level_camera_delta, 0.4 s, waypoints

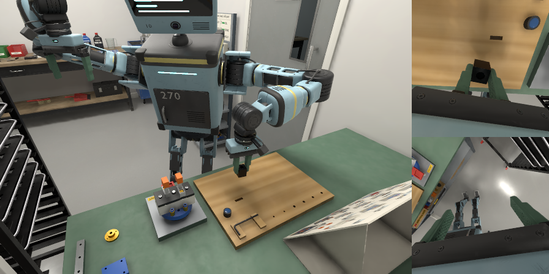R -428 195 693, 0 100 0, -98 0 19, 110. L 123 496 584, 0 100 1, -96 0 -29, 30. Base. Camera 603, 0 53 85, 100 0 0

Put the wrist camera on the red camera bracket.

R500498501499500500500 L341470472499488501471 B500500500
